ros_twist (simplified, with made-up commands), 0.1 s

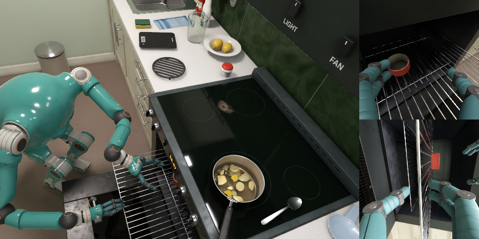R 634 -210 541, 67 71 -22, 16 16 97, 33, tips 0 -25 146, 12 25 146, -12 25 146. L 754 -63 694, 86 18 -48, 19 -98 -3, 104, tips 0 61 146, 12 -60 147, -12 -60 147. Camera 975 -590 1764, -18 63 -75, 92 38 10

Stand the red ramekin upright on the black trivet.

right_twist: {linear: {x: -0.095, y: -0.083, z: 0.000}, angular: {x: 0.00, y: 0.00, z: 0.00}}
right_gripper: {position: 0.042}
right_thumb: {thumb_x: 0.000, thumb_y: 0.000, thumb_z: 0.000}
right_index: {index_x: 0.000, index_y: 0.000, index_z: 0.000}
right_middle: {middle_x: 0.000, middle_y: 0.000, middle_z: 0.000}
left_twist: {linear: {x: 0.034, y: 0.139, z: -0.130}, angular: {x: 0.01, y: -0.09, z: 0.33}}
left_gripper: {position: 0.104}
left_thumb: {thumb_x: 0.000, thumb_y: 0.000, thumb_z: 0.000}
left_index: {index_x: 0.000, index_y: 0.000, index_z: 0.000}
left_middle: {middle_x: 0.000, middle_y: 0.000, middle_z: 0.000}
